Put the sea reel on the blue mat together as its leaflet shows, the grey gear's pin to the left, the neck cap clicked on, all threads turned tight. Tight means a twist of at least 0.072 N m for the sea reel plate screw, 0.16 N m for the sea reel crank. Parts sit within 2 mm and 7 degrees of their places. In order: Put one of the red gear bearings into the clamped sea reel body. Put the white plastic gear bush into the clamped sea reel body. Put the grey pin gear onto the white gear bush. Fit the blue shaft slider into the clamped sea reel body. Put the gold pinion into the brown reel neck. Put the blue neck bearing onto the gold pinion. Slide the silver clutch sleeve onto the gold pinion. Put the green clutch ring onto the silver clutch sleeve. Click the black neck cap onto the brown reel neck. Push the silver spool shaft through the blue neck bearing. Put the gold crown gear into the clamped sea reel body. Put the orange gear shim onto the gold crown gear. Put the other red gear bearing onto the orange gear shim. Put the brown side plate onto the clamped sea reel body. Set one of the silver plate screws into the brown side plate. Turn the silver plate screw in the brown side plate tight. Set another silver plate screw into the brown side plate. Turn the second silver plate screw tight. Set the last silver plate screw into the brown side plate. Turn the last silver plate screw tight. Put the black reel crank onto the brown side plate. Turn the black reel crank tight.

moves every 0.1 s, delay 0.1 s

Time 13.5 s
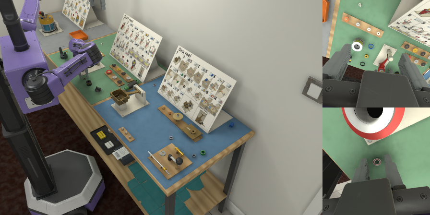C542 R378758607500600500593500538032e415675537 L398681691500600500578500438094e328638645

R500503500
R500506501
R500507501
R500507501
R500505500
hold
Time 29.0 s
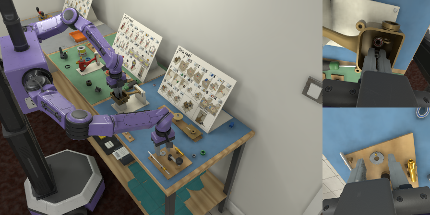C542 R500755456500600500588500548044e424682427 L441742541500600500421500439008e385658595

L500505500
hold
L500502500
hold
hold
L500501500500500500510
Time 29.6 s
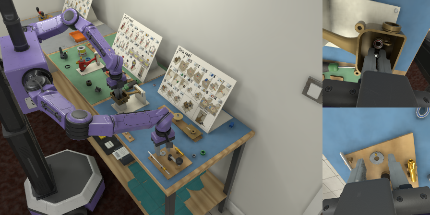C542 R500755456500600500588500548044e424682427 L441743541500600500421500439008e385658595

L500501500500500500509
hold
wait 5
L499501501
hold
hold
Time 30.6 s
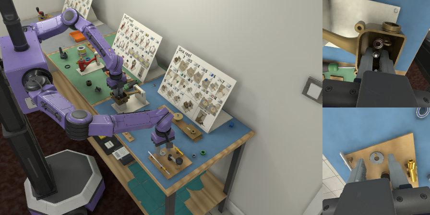C542 R501755456500600500588500548044e424682427 L441743541500600500421500439017e385658595

hold
R500505501
R501508501
R501510501
R501509500
R500508500
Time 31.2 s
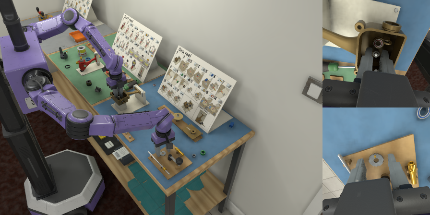C542 R501757457500600500588500548044e425682428 L441743541500600500421500439017e385658595

hold
R499503500
hold
R500501500500500500460
R500501500500500500460
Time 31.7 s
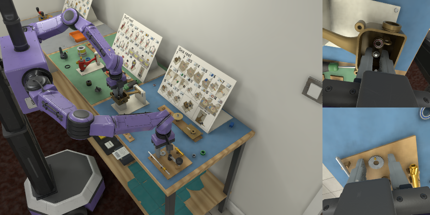C542 R501759456500600500588500548044e425682428 L441743541500600500421500439017e385658595

R500501500500500500464
hold
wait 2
R498490503 L500489500
R495480508 L499474501
R485471522500499500500 L498453503500498500500e489476507
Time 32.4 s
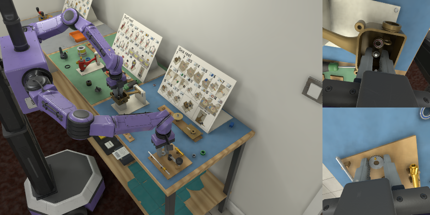C542 R501757457500600500588500548029e424682427 L441741541500600500421500439017e384656595

R474469536500498500500 L496440507500496500500e485471510
R466472549500497500500 L493433515500493500500e480466515
R462477554500497501500 L488434524500490500500e475463519
R460482557500497501500 L482441536500488501500e469463527
R459485558501497501500 L478449546500487501500e465466534
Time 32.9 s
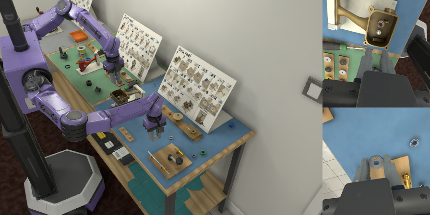C542 R490746472501600500586500551029e421680425 L439717546500600500425500433017e378645600

R459485559501497501500 L474460555500487501500e461471540
R459485559500497501500 L471468561500487501500e458477543
R459485559500497501500 L469476564500487501500e455483543
R459485558500497501500 L468481566501487501500e453487542
R459485558501497501500 L467485566501487501500e452492540
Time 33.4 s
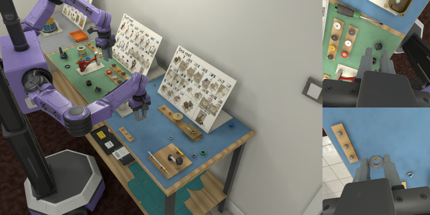C542 R470738501500600499584500555029e426676431 L427697572501600499442500419017e356631622

R459485558501497500500 L467487566501487501500e451496538
R459485558501497500500 L467489567500487501500e450501535
R459486558500496500500 L467491568500487501500e450505532
R459491558 L467494568500487501500e450509529
R461497555500497501500 L467496568501487501500e452513526
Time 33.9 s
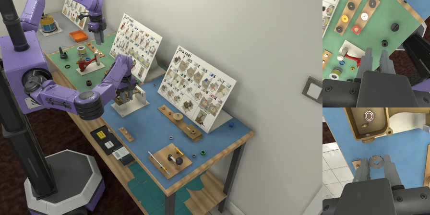C542 R454731524501600500581500558029e434669442 L414692599501600499457500410017e338631636

R470508542 L467499568501487501500e454516524
R480516527 L467501568501487501500e456520522
R491516512 L468508566501488501500e459524520
L470515561501490501500e464527518
R500503501501500500500 L478524545501493501500e475525515
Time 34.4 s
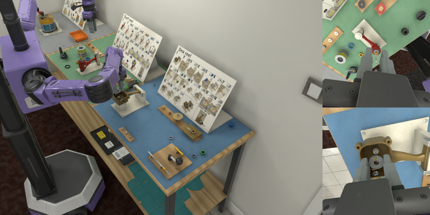C542 R441734541500600499579501561029e440666458 L399691629501600499476500403017e317640648

L486529528
L494524512
hold
hold
R500501499
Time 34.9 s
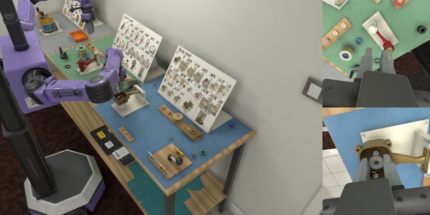C542 R441734541500600500579500561029e440666458 L393700641500600500482500402017e310648652

hold
R500502500
R500507500
R500514499
R500518499
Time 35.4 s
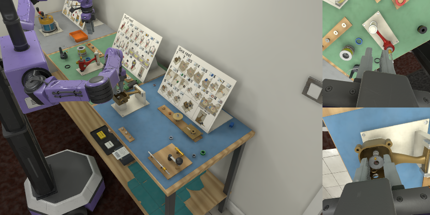C542 R441735541500600500579500561029e440666458 L393700641500600500482500402017e310648652

R499518499
R500514500
R500510500e501506500
R500506500
R500505500
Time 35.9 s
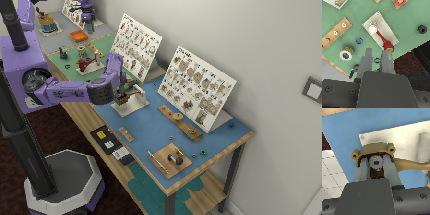C542 R441742541500600500579500561029e441670459 L393700641500600500482500402017e310648652

R500504500
R500504500
R500503500
hold
R500502500
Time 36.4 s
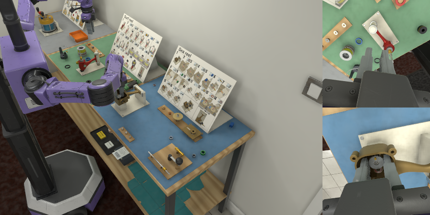C542 R441743541500600500579500561029e441670459 L393700641500600500482500402017e310648652

hold
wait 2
R500501499500500500510
R500501499500500500505
hold
R500501500
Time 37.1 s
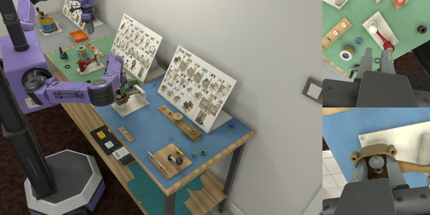C542 R441743541500600500579500561033e441670459 L393700641500600500482500402017e310648652

hold
hold
R500490500
R500476500
R500457500
R500444500e492475495
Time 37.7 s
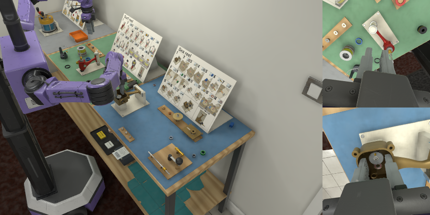C542 R441736541500600500579500561034e440666458 L393700641500600500482500402017e310648652

R500435500e491474495
R500434500
R500443500
R500457500
R500476500
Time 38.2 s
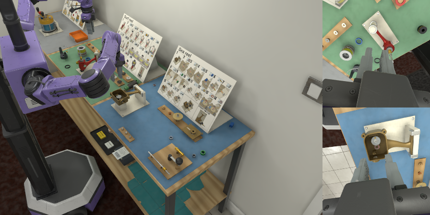C542 R441709541500600500579500561034e436655456 L393700641500600500482500402017e310648652

R500490500
hold
hold
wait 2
B500500503
B500500508
